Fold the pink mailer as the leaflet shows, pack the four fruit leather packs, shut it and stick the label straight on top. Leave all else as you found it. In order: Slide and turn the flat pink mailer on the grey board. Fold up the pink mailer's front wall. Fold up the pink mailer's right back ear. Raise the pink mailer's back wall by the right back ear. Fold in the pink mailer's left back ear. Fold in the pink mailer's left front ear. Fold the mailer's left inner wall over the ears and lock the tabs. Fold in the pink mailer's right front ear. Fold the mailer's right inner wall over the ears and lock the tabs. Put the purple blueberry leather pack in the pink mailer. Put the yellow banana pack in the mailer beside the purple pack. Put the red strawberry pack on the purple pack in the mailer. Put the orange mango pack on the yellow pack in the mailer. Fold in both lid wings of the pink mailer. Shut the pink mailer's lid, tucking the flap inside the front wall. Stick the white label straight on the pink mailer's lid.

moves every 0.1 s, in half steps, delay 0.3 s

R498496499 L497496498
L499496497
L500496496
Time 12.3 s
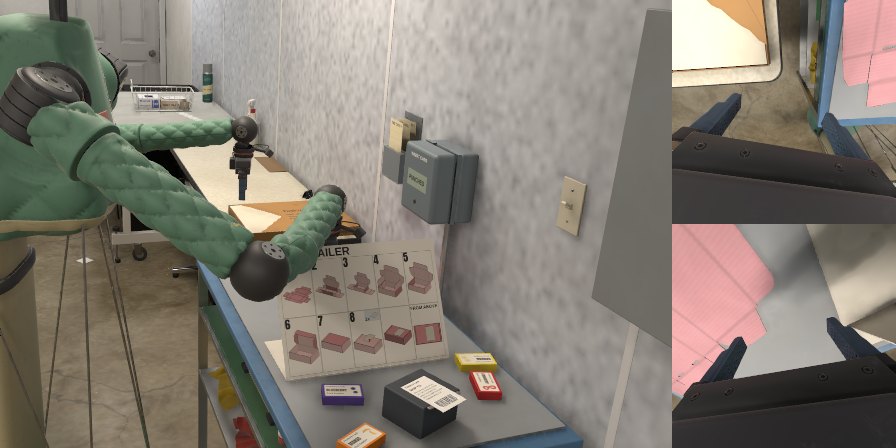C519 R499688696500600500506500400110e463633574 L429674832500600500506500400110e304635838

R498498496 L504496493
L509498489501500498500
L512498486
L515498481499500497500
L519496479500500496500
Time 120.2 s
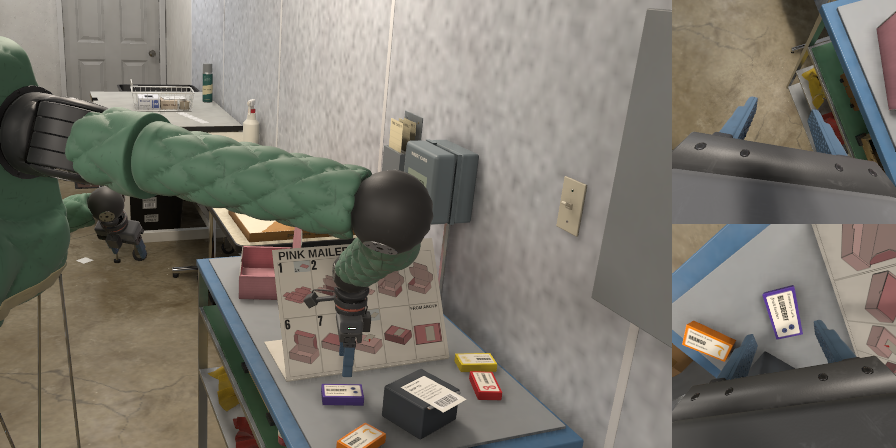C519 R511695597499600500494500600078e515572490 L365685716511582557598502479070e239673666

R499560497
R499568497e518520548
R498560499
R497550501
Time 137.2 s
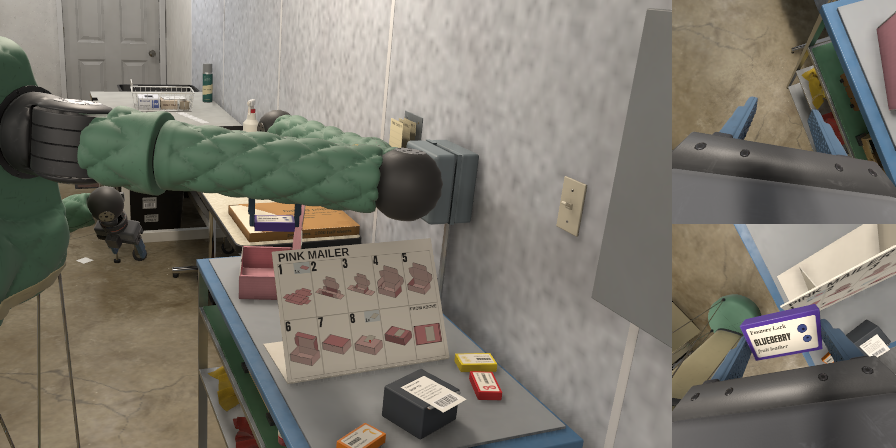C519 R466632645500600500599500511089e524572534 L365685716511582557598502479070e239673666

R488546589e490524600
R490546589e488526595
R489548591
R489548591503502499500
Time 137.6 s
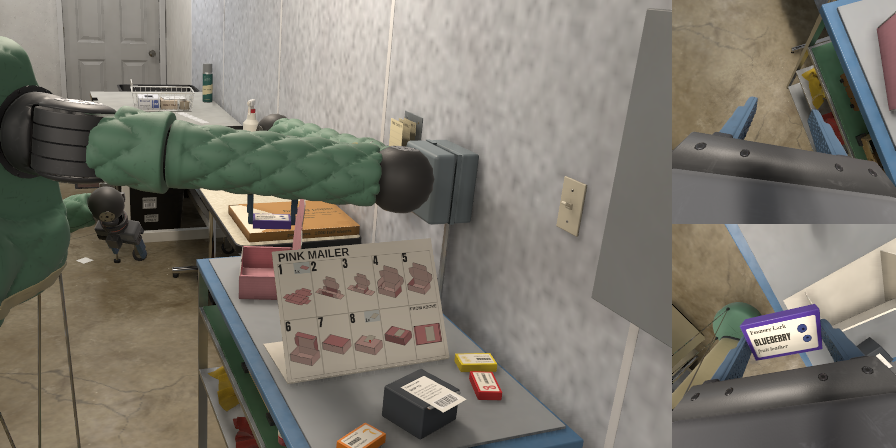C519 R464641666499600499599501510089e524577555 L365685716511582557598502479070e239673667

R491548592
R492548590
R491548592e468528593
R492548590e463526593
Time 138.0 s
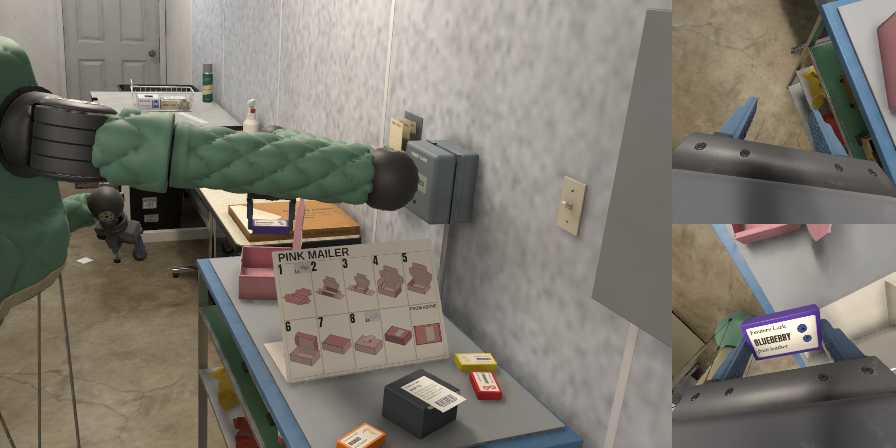C519 R462652686500600500600500510089e519583575 L365685716511582557598502479070e239673666

R490546589e460528590
R489548591503502499500e456530591
R491546592
R491548592
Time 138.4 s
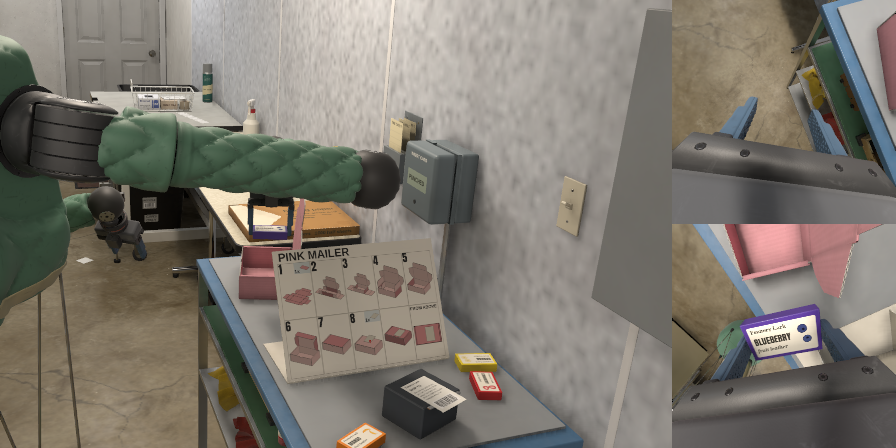C519 R460663707500600499600501510089e512589593 L365685716511582557598502479070e239673666

R491548592
R494548590500502500500
R494548590e428530590
R492546590e423530588
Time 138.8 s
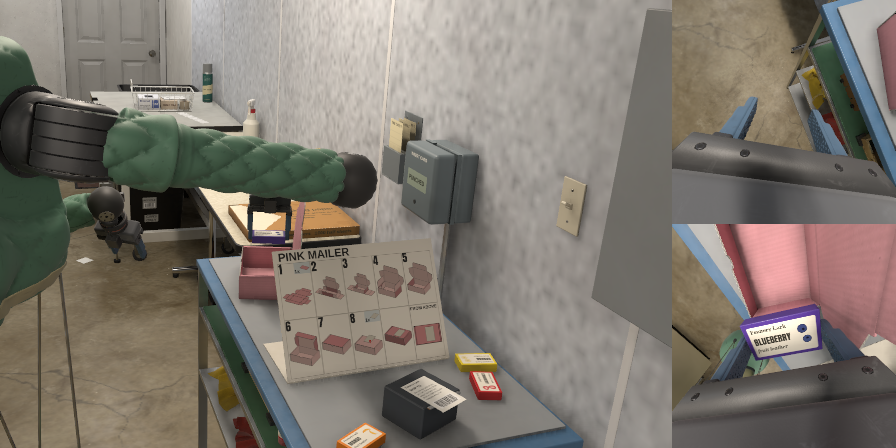C519 R459674728500600500600500509089e502595611 L365685716511582557598502479070e239673666

R492546590e416530588
R494548589
R494544584503502499500
R496526551
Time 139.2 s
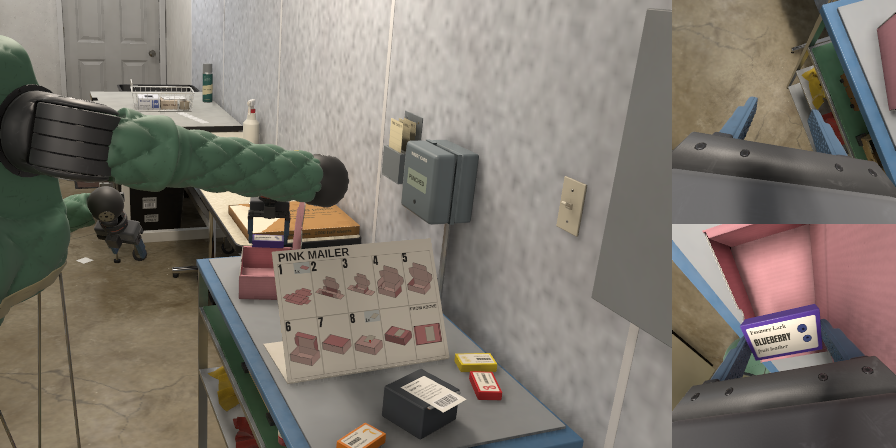C519 R457685748499600499600501508089e487600628 L365685716511582557598502479070e239673666

R500508513503500497500
R506496496
hold
hold
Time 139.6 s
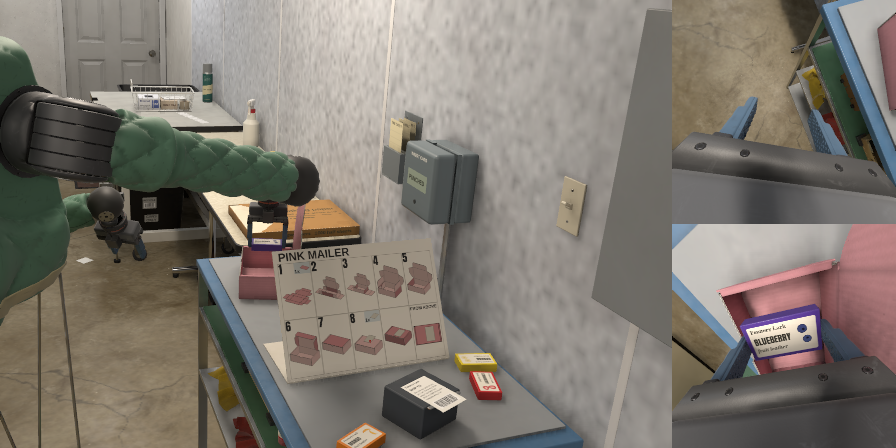C519 R456692760500600500600500507089e476604638 L365685717511582556598502479070e239673666

hold
R501500498
hold
hold
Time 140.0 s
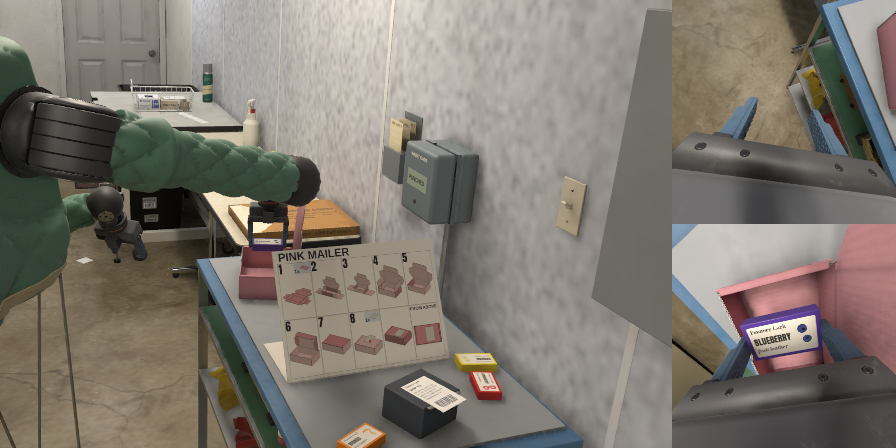C519 R456692760500600500600500507089e476604638 L365685716511582557598502479070e239673666

R501496496
hold
hold
R501532498
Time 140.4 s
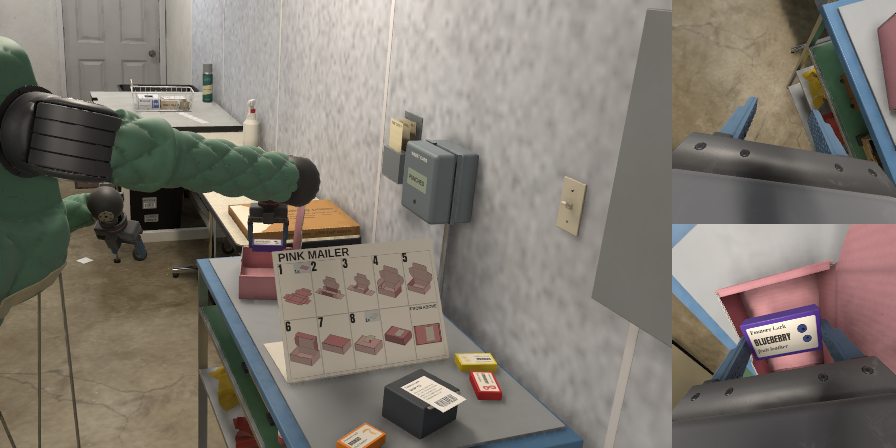C519 R456692760500600500600500507089e476604638 L365685716511582556598502479070e239673666

R503566499
R501584496e448546523
R501576496e448540523
R499556497
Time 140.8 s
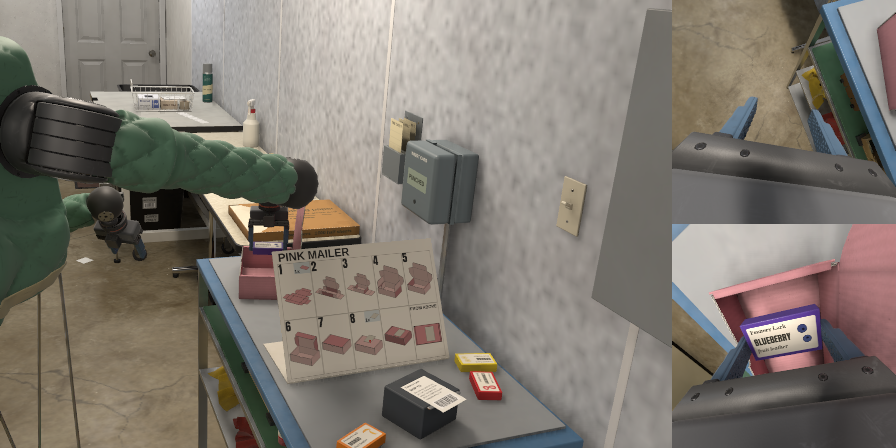C519 R456697760500600500600500507089e475606638 L365685716511582557598502479070e239673666

R499536496
R499512496
R499502496
hold
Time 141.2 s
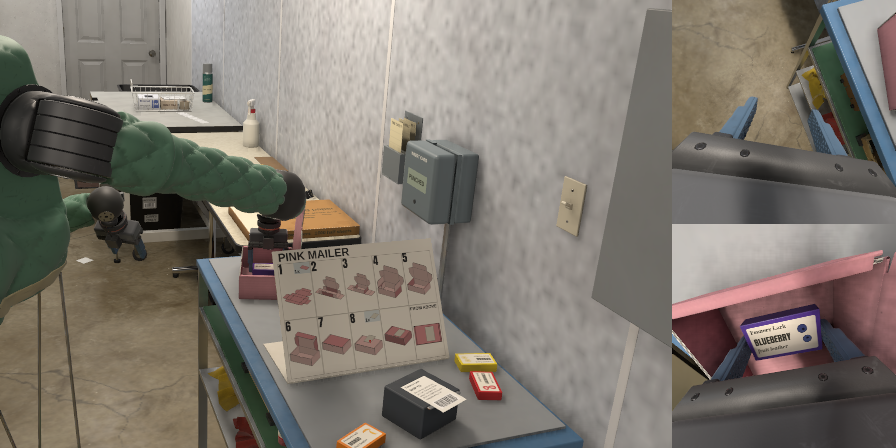C519 R457713760500600500600500507089e468614640 L365685716511582556598502479070e239673666

hold
R501498498500500500514
R501498498500500500513
hold
hold
